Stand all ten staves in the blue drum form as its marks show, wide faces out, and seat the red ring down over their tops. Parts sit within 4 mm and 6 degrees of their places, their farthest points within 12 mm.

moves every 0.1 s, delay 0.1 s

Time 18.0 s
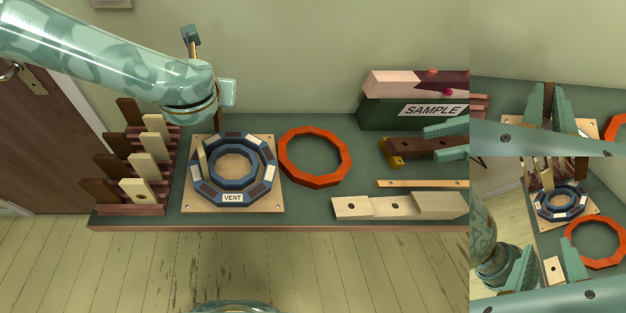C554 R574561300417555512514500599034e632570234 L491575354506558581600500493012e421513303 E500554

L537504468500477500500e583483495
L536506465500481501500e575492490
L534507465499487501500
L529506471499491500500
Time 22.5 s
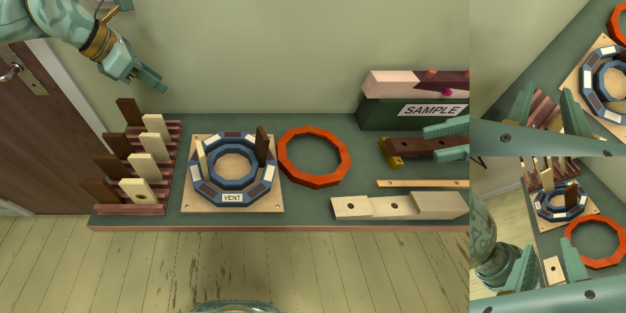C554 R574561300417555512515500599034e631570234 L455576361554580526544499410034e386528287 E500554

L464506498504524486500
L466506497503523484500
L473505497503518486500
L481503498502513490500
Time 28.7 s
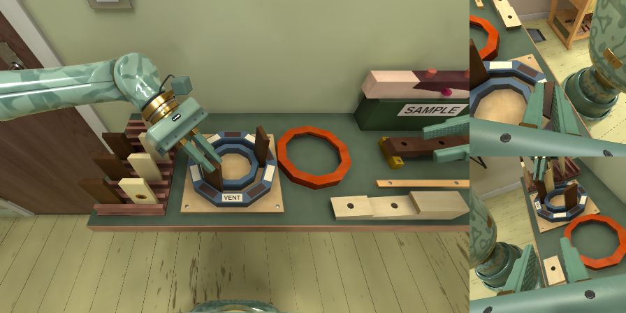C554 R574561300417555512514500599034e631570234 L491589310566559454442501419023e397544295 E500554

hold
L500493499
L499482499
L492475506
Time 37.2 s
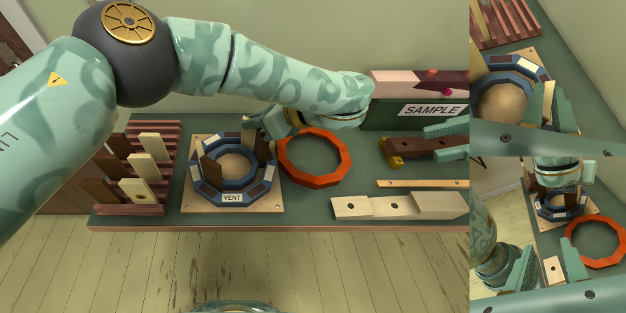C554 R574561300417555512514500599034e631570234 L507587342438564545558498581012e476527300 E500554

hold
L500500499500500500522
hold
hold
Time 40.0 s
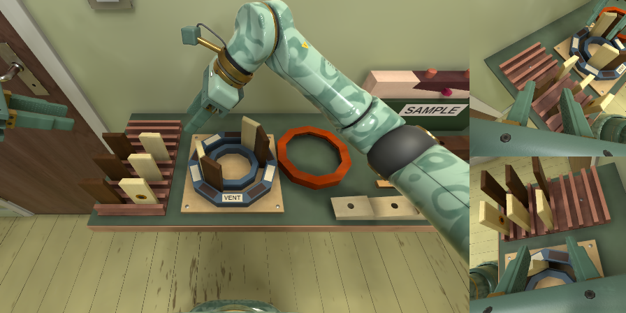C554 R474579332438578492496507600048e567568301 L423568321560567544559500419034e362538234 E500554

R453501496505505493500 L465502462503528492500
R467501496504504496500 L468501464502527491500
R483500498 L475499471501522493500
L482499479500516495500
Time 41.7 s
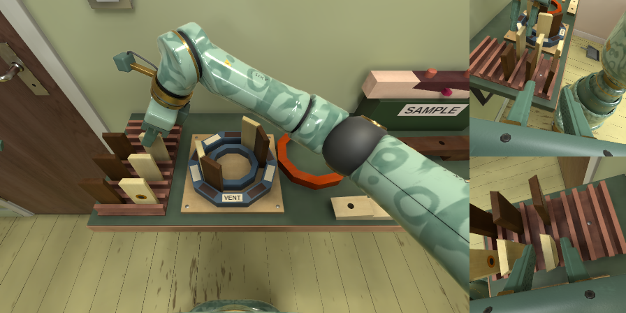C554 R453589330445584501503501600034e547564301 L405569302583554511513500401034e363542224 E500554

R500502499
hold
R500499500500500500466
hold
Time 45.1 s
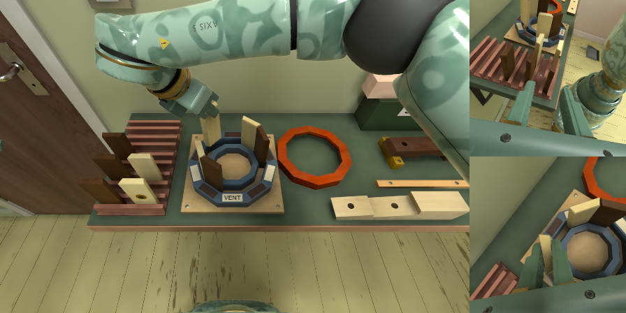C554 R489580339539584538570500429012e538521303 L405569302583554511513500401034e363542224 E500554

R503500499500509500500
hold
hold
hold
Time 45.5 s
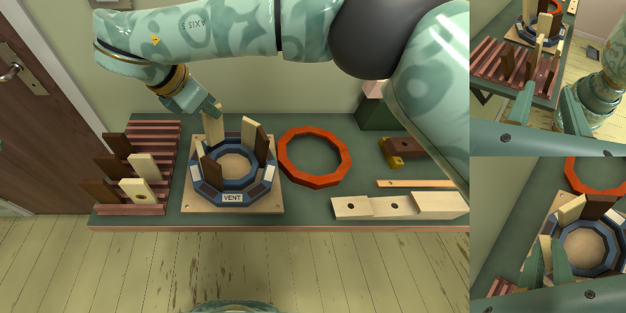C554 R491580339545584531558500419012e535521302 L405569302583554511513500401034e362542224 E500554

R501505500501500501500
R501510500501501502500
R501511500
R501509499
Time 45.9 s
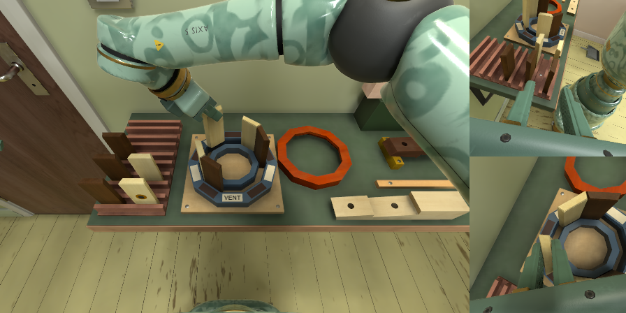C554 R491582339544584532558501418012e536523303 L405569302583554511513500401034e363542224 E500554

R500510499
R500511500
R500511500
R500510499
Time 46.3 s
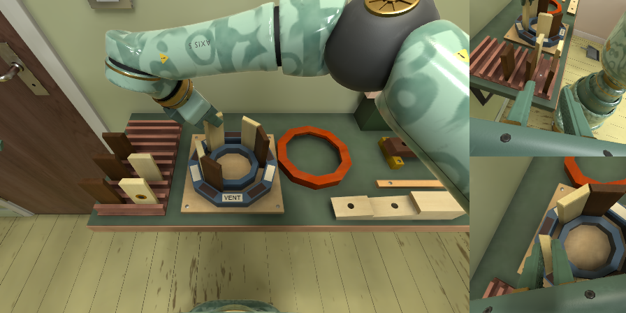C554 R491587339543584532558501418012e536526303 L405569302583554511513500401034e363542224 E500554

R500506499
hold
hold
hold
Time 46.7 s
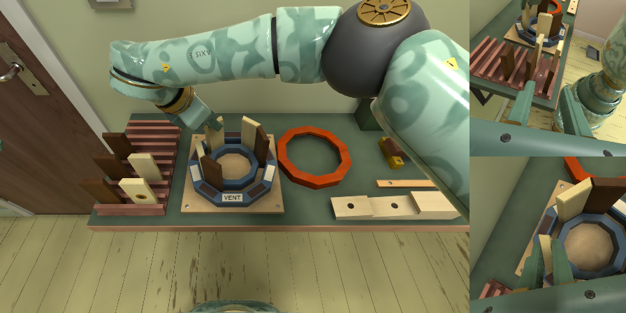C554 R491590339543584532558501418012e535528303 L405569302583554511513500401034e362542224 E500554

R500501500500500500522
hold
R501500500
hold
R500493499
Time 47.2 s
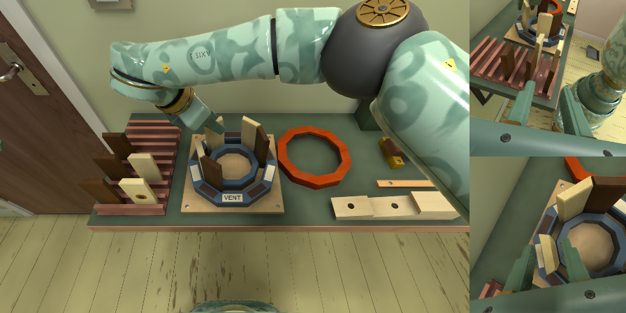C554 R491590339543584532558501418034e535528303 L405569302583554511513500401034e363542224 E500554

R500482499
R499475499500494499500
R496476499501483498500
R494482498502475497500
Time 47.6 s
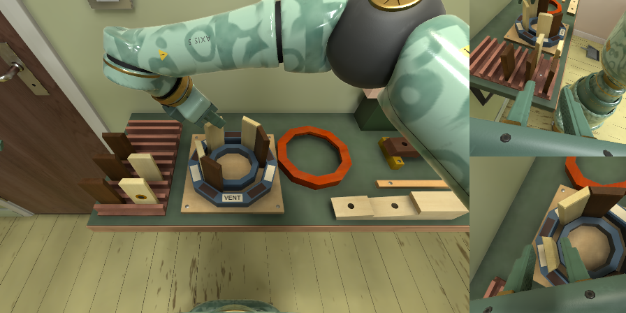C554 R491584339543584534560501420034e536523303 L405569302583554511513500401034e363542224 E500554

R493489497503473497500
R492494496504472498500
R491496497504471498500
R491496496504471498500e519491502
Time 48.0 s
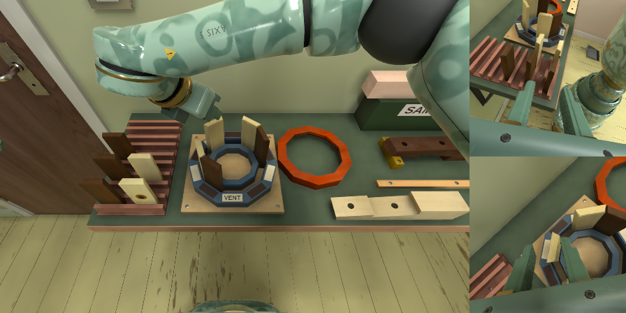C554 R488578338529580552587501450034e542517304 L405569302583554511513500401034e363542224 E500554

R491496495504472499500e520492502
R491496495504472499500e521497503
R490497494504471500500e522499503
R490497493504471501500e525501503
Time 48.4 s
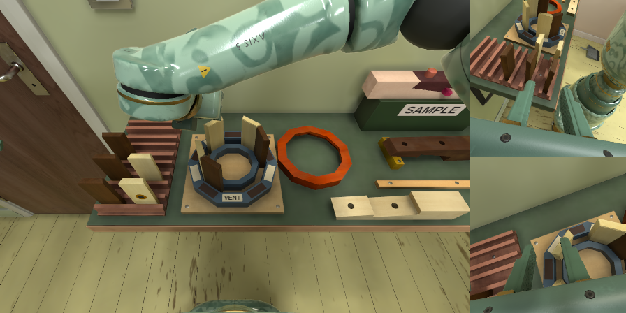C554 R484576336506576565600501491034e550515304 L405569302583554511513500401034e363542224 E500554

R490496492504472501500e526504503
R489496491504471501500
R488497491504471502500
R488497490504472502500
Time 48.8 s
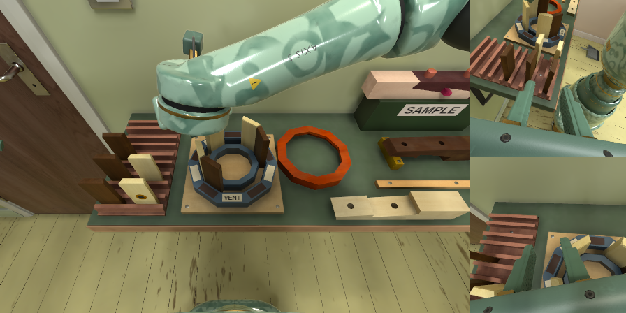C554 R479575333476572565594500534034e561516306 L405569302583554511513500401034e362542224 E500554

R488497488503472503500
R487497486503471503500
R487498485503471503500
R486498483503471504500
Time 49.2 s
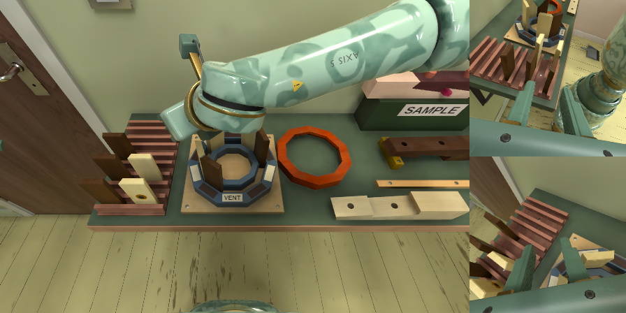C554 R473574328448567553571500570034e572522306 L405569302583554511513500401034e362542224 E500554

R485498481502472505500
R482500477501472504500
R479502473501471504500
R475506467501473504500
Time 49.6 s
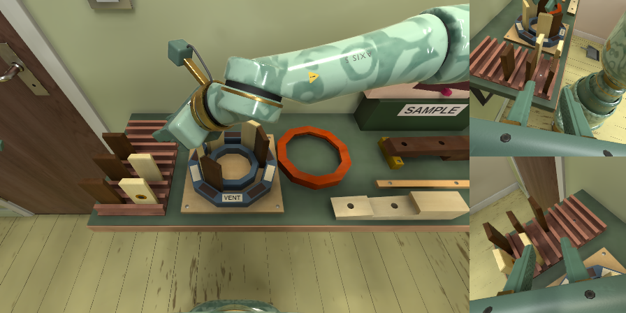C554 R466574320427562528535500593034e578526306 L405569302583554511513500401034e362542224 E500554

R471511461500478504500
R472514462500485503500
R478512471500492502500
R487507483500496501500
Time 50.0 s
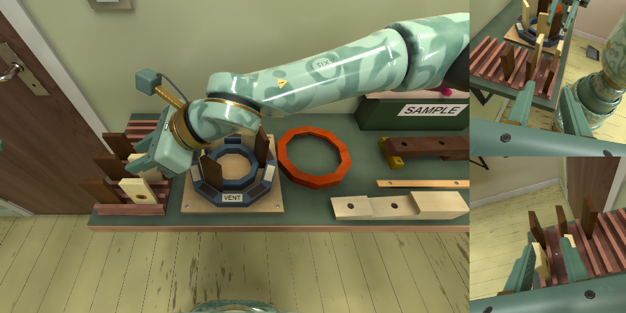C554 R455578305418558503503500600034e570530307 L405569302583554511513500401034e363542224 E500554

R495503493
hold
hold
hold
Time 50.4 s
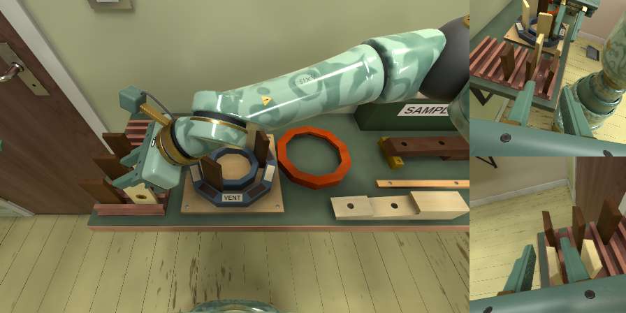C554 R451580301418557500500500600034e566533308 L405569302583554511513500401034e362542224 E500554

R499509499e498504501
R498517499
R497520500499501500500
R498518500
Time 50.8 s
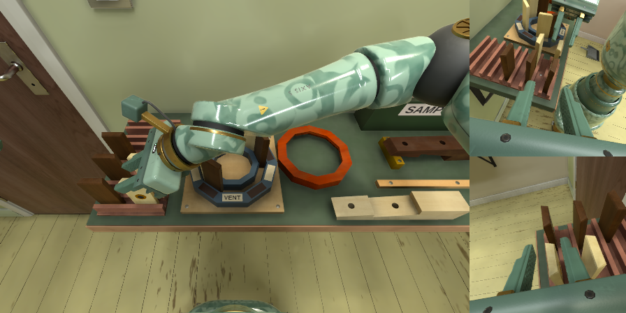C554 R450584300418557500500500600034e566535308 L405568302583554511513500401034e363542223 E500554

R499511499500500500500
hold
R500500500
R500500500500500500466
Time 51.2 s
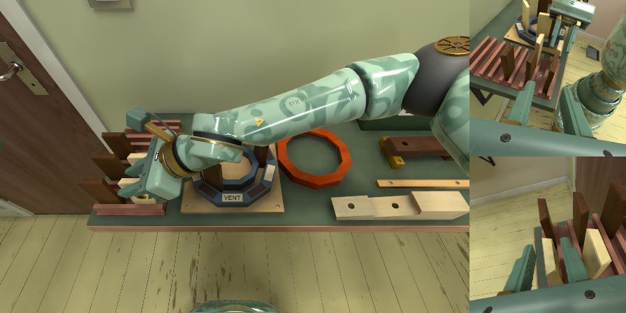C554 R450588300418557500500500600034e565539308 L405568302583554511513500401034e363542224 E500554

hold
hold
hold
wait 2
R500489499
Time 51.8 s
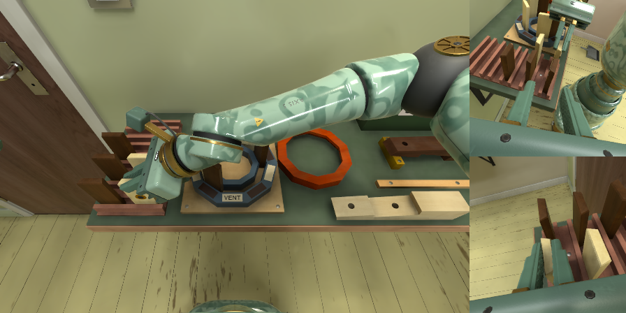C554 R450588300418557500500500600012e565539308 L405568302583554511513500401034e363542224 E500554

R503477500
R515472500e514473498
R530472501e530472496
R543480501e541477492
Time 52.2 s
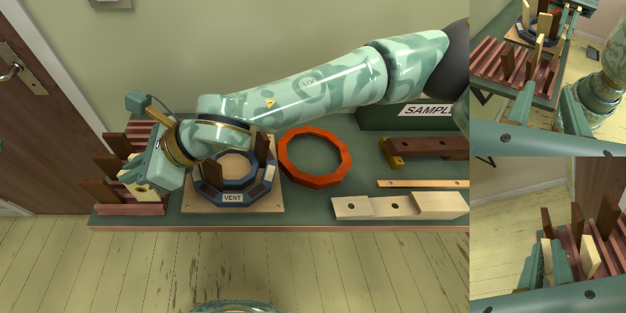C554 R454580301418557500500500600012e568533308 L405569302583554511513500401034e363543224 E500554

R551489501e549482488
R553496501e551484484
R553501501
R553504501
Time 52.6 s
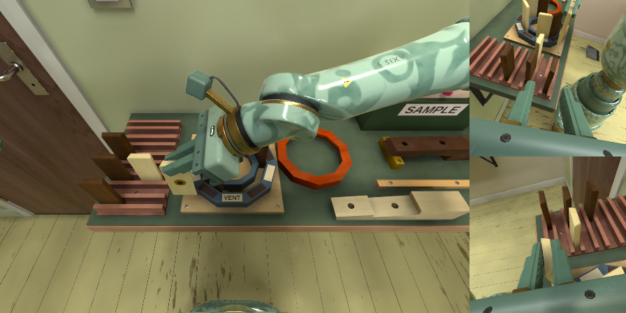C554 R475575301418557500501500600012e587525303 L405568302583554511513500401034e362542224 E500554

R550507500
R539508500
R527507500
R514504500
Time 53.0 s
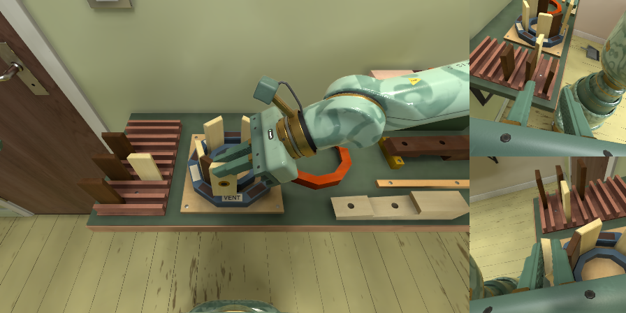C554 R494578302418557500501500600012e606523293 L405568302583554511513500401034e362542224 E500554

R505501499
hold
hold
R500503507
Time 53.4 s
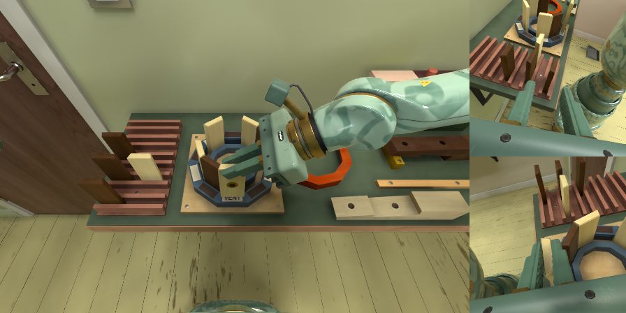C554 R497578301418557500500500600012e610524290 L405568302583554511513500401034e363542224 E500554

R500507513500501499500
R500509512
R500509509
R500510505
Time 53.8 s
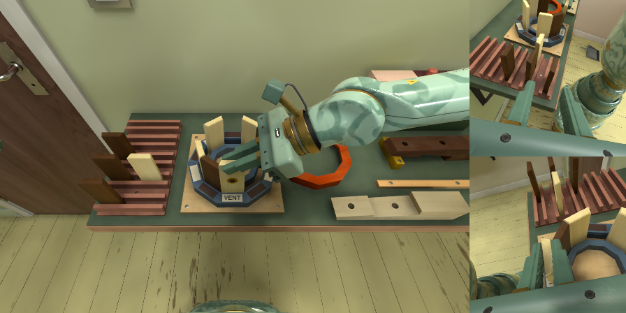C554 R497581306418558501501500600012e609526291 L405568302583554511513500401034e363542223 E500554

R500511502500501500500
R500512500
R500512499e498504502
R501508499e499501501
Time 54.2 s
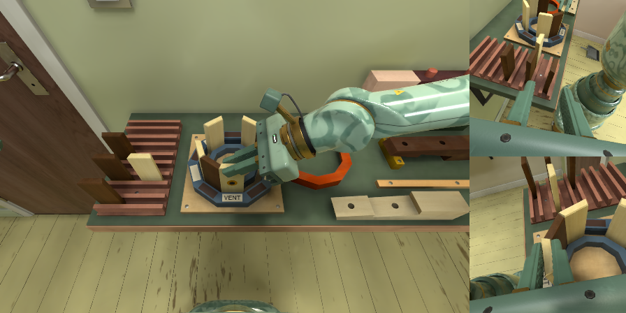C554 R496587307418558501502500600012e608529292 L405568302583554511513500401034e363542224 E500554

Re500500500
hold
hold
R500501500500500499522
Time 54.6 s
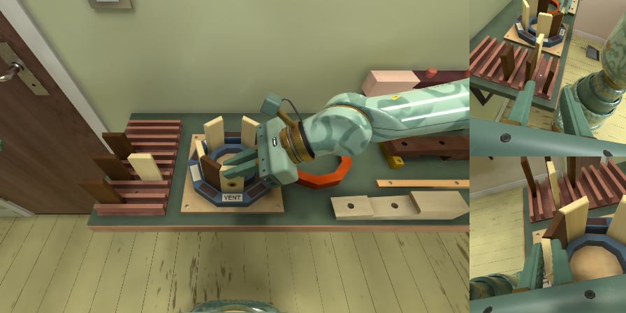C554 R497588307418557502502500600012e608530293 L405569302583554511513500401034e362542224 E500554

hold
hold
hold
R501498500
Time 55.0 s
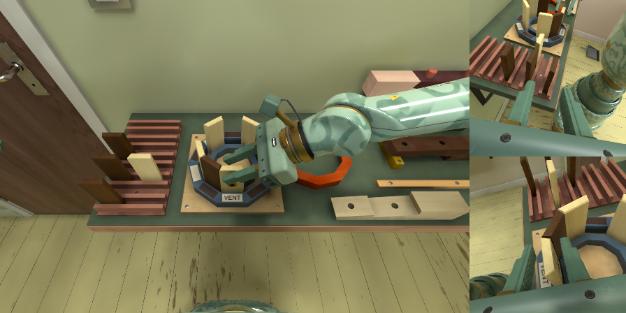C554 R496588307418558501502500600034e607530293 L405569302583554511513500401034e362542224 E500554

R501488500
R498476499
R484470494500499499500e485474506
R468471488500499498500e468463514
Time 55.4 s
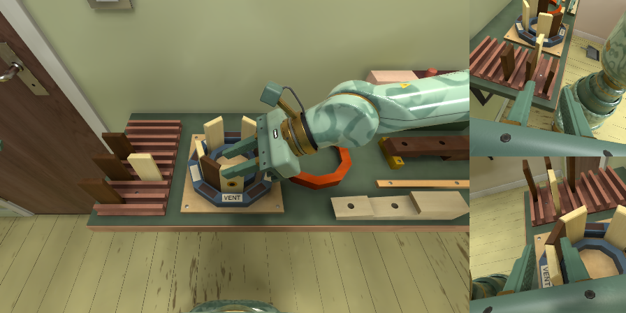C554 R495581307419558502502500600034e608527292 L405568302583554511513500401034e362542224 E500554

R456479489500500497500
R449487492500500497500
R447498502500500498500
R447505511500500498500e444501517
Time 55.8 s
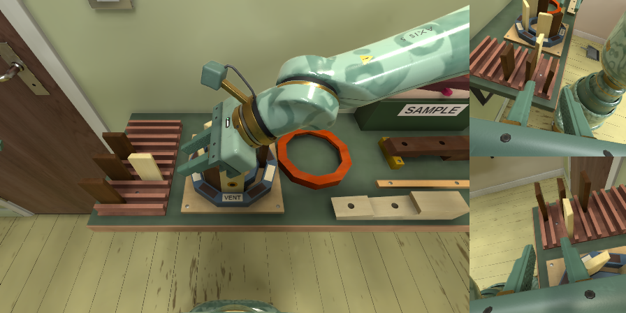C554 R476574303421562501501500600034e590515300 L405569302583554511513500401034e363542224 E500554

R450511520500500497500e445506513
R456514525501500497500
R467513523
R478511518500500499500 L501500499
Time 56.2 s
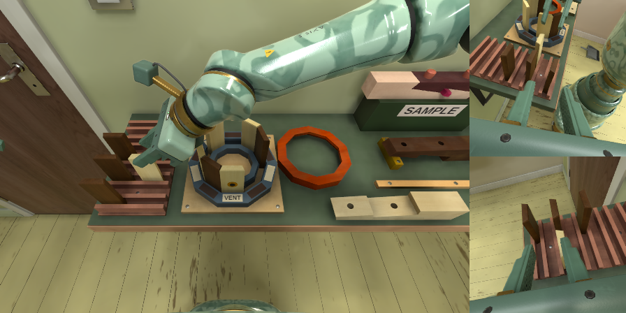C554 R456579311424565500500500600034e567518306 L405569302583554511513500401034e363542224 E500554

R489506510
hold
hold
hold
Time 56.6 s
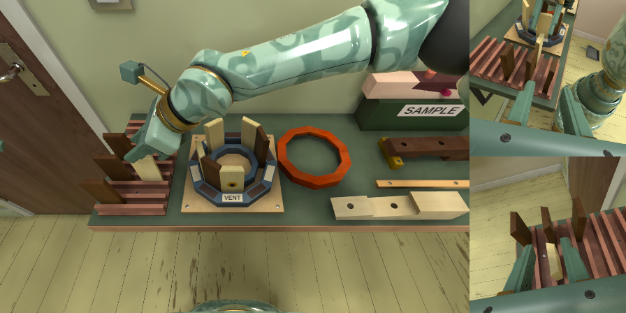C554 R451581315425566500500500600034e561523307 L405569302583554511513500401034e363542224 E500554

hold
hold
hold
hold
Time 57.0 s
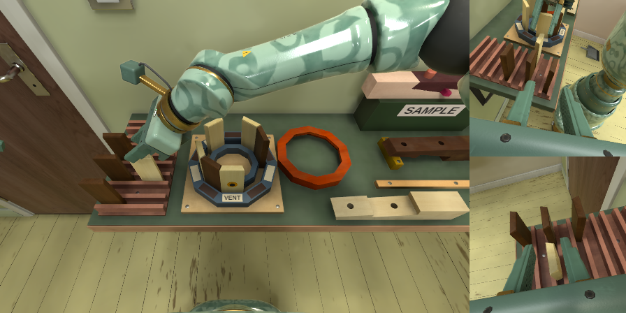C554 R451581315425566500500500600034e561523307 L405569302583554511513500401034e363542224 E500554

hold
hold
R499508500
R498516500
